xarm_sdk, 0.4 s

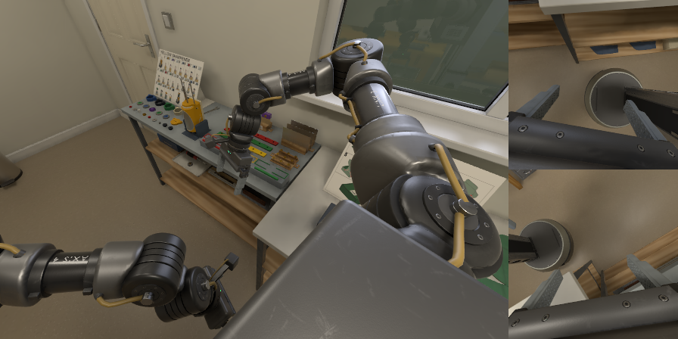R 501 -314 957, 6 34 -94, 98 -18 -1, 110. L 260 -110 858, -6 -33 -94, -98 18 0, 110. Base. Camera 113 -57 1468, 50 -49 -71, -69 -72 0
right.set_servo_cartesian([500.7, -314.4, 957.1, -179.7, -20.1, 79.5])
right.set_gripper_position(850)
left.set_servo_cartesian([259.8, -110.2, 857.7, 180.0, -19.9, -100.5])
left.set_gripper_position(850)
base.move(0.0, 0.0, 0.0)

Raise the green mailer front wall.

right.set_servo_cartesian([498.7, -312.8, 959.0, -179.9, -20.2, 79.6])
left.set_servo_cartesian([257.7, -109.5, 858.7, 180.0, -19.9, -100.5])
base.move(-67.6, -1.4, 2.6)
